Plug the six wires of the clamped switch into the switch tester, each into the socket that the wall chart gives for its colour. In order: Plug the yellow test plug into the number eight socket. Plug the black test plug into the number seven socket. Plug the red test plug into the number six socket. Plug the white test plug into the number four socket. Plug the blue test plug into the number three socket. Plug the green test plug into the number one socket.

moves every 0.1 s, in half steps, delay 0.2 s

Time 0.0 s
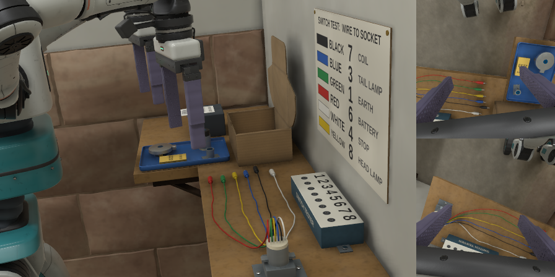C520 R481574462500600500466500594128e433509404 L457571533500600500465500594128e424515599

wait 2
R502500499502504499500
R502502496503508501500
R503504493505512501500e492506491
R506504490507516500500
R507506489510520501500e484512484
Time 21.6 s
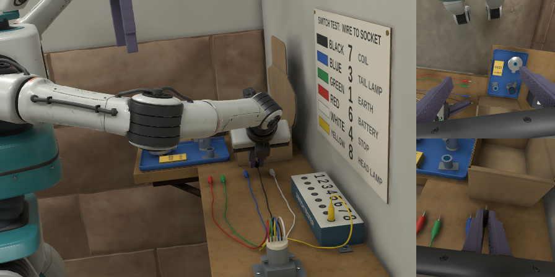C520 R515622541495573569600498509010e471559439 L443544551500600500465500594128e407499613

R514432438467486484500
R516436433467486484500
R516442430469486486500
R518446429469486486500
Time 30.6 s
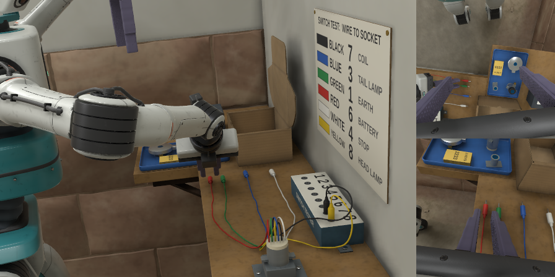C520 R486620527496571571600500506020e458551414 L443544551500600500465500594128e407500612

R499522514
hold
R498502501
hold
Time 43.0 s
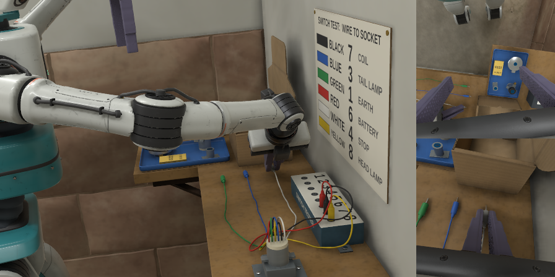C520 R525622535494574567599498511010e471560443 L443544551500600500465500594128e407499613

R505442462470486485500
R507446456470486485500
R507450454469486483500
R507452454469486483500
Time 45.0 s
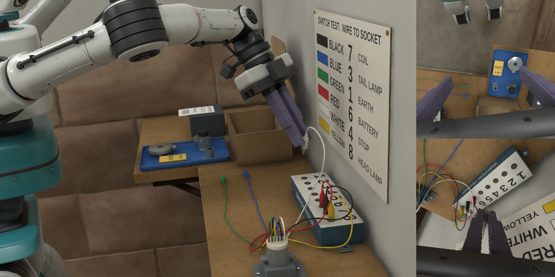C520 R537591481541585468572492569010e468522441 L443544551500600500465500594128e407499613

R510562506473488486500
R509554504483492491500
R505540501495496496500
R503522501
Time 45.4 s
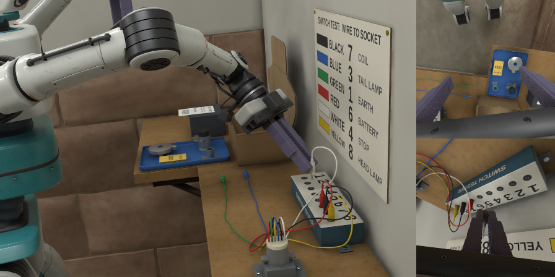C520 R540605482554571455564500577010e472527449 L443544551500600500465500594128e407499613

R500508500500500500500
hold
hold
R500504500
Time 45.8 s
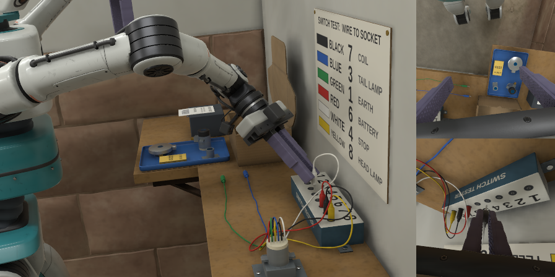C520 R540609481555570455563500577010e473530451 L443544551500600500465500594128e407499613

R501510502
R501514502
R500516500
R500518500
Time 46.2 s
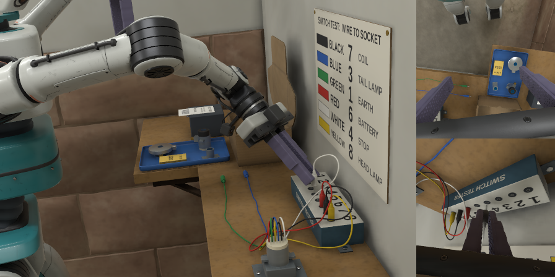C520 R541611482555570455564500577010e473531451 L443544551500600500465500594128e407499613

R500518500
R500524500501500502500
R500530500505500504500
R500530500
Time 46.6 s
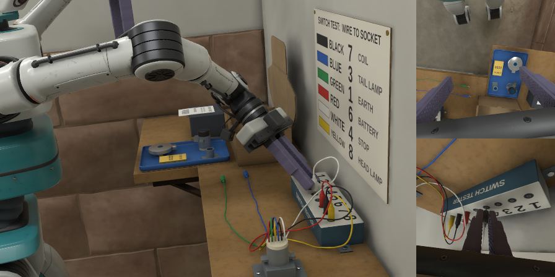C520 R540614482555570454564500577010e474533452 L443544551500600500465500594128e407499613

R500532500504498507500
R498526501
R498524501503498505500
R500514500502498503500
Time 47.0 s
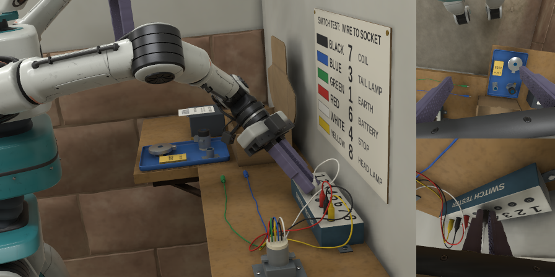C520 R540615482555570455564500577010e474534452 L443544551500600500465500594128e407499613

R500502500501498502500
R500498500e500506493
R500494500500500500500e500508493
Re501504497
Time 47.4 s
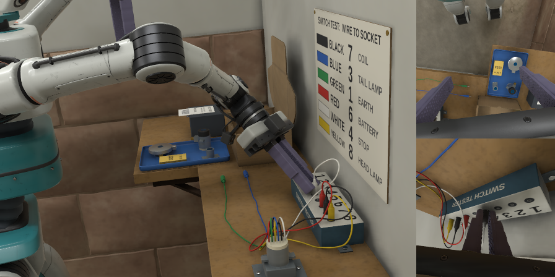C520 R540615482555570455563500577010e474534452 L443545551500600500465500594128e407499613

hold
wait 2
R500494500499500498515
hold
hold
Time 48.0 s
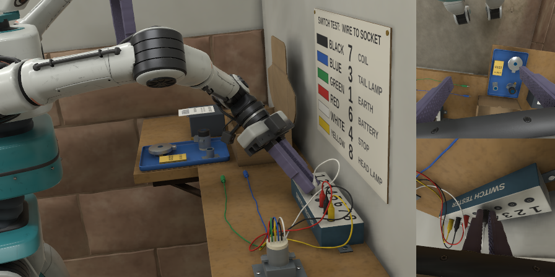C520 R540615482555571455563500577010e474535451 L443544551500600500465500594128e407499613

hold
hold
hold
R494498506501500502500
R487486513505502504500
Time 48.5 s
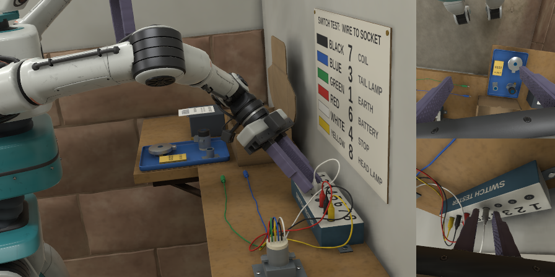C520 R541614482555570455564500577025e474535451 L443544551500600500465500594128e407499613

R479478519513506506500
R475478524523510512500
R472482528528512516500
R473484530531514517500
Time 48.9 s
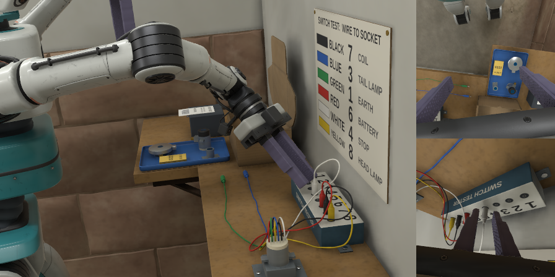C520 R538612484552574457565498576025e473533450 L443544551500600500465500594128e407499613

R473486532531514517500
R473488532531514517500
R473492532531514517500
R473496532531514517500
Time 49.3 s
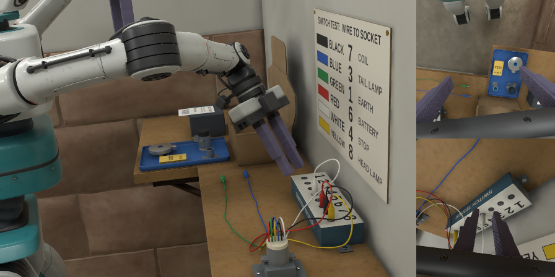C520 R532608491539587471573490567025e472531445 L443544551500600500465500594128e407499613

R473496532531512517500
R474496531531514517500
R474498534531514517500
R475502533531512517500
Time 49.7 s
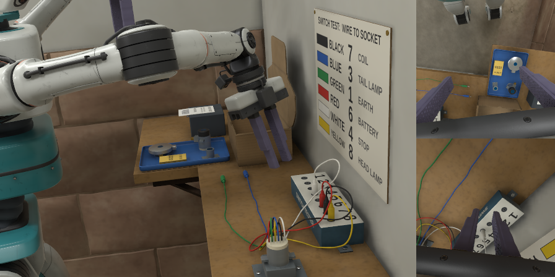C520 R526606498525596490581485556025e471532440 L443544551500600500465500594128e407499613

R475504533533514516500
R474504531533514516500
R474506531531512517500
R477506532531514517500
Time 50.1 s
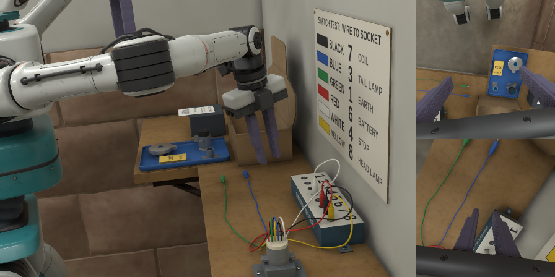C520 R520606506513598511589483543025e470536435 L443544551500600500465500594128e407499613

R479508531531514517500
R479512531533512516500
R479514531533512516500
R481516530531514517500
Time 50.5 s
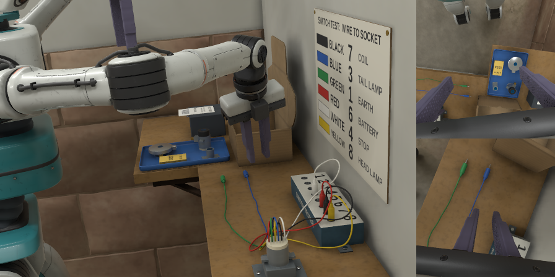C520 R514608514502593536595487528025e467543428 L443544551500600500465500594128e407499613

R484518528531514517500
R486524527531514517500
R490524522530512515500
R494522517526510512500
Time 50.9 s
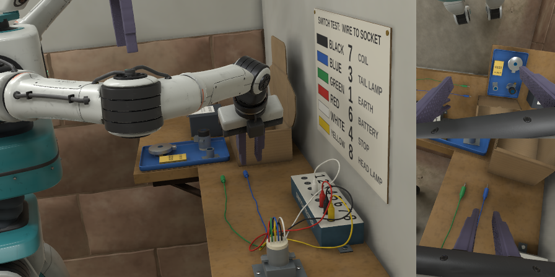C520 R510611520497583555598493516025e465548424 L443544551500600500465500594128e407499613

R499516510517508509500
R500508504
R498502501503500501500
Re499496498
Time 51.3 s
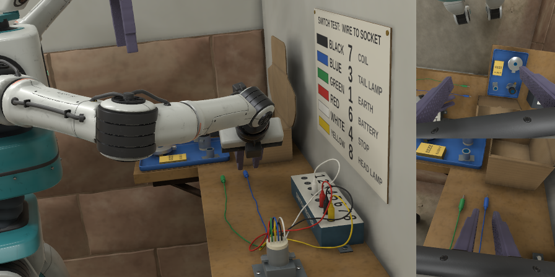C520 R509616523495571570600500508025e463555422 L443544551500600500465500594128e407499613

hold
hold
hold
R501504509
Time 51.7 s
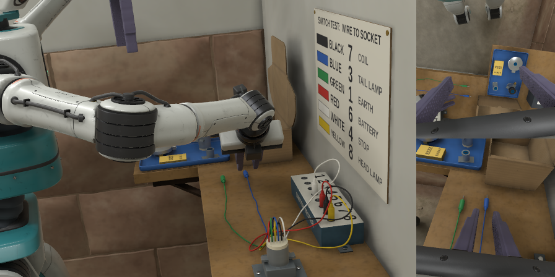C520 R509616524494571571600500507025e463555421 L443544551500600500465500594128e407499613

R499508522
R496520537
R498530548
R498536548
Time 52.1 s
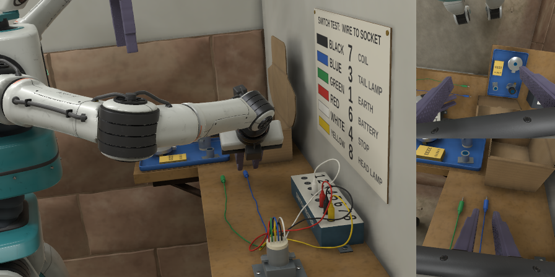C520 R509617526494571571600500508025e464556423 L443544551500600500465500594128e407499613

R496536540
R496530525
R498522513
R503510505
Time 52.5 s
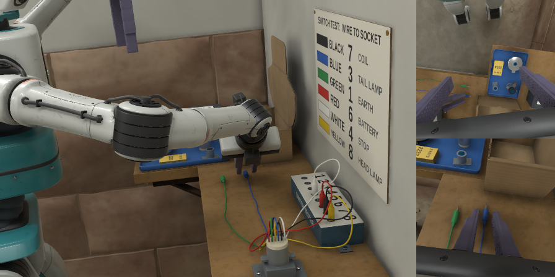C520 R508625536494571571600501508025e467559431 L443544551500600500465500594128e407499613

hold
hold
R498502501500500500474
hold
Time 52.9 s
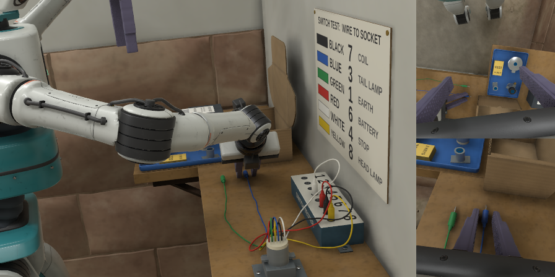C520 R508627538495571571600500507025e467561432 L443544551500600500465500594128e407499613

hold
hold
hold
hold
hold
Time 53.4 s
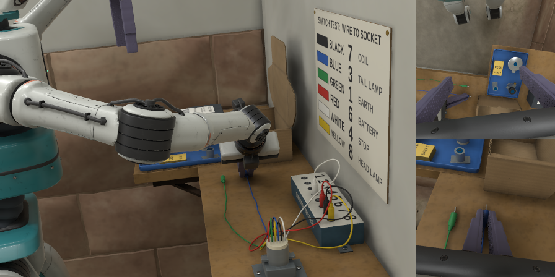C520 R508627538495571571600500507010e467561432 L443544551500600500465500594128e407499613

hold
R500486496496498498500
R503468489492496495500
R510448482485494490500
R514442473476488487500
R516442465470486485500e513434513
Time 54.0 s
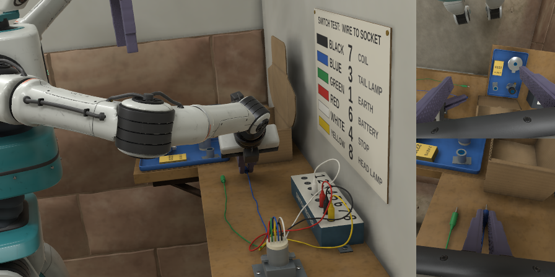C520 R508623536495574567600498510010e468558432 L443544551500600500465500594128e407499613

R517444462469486486500
R519448461469486483500
R519452458469486483500
R521456457470486485500
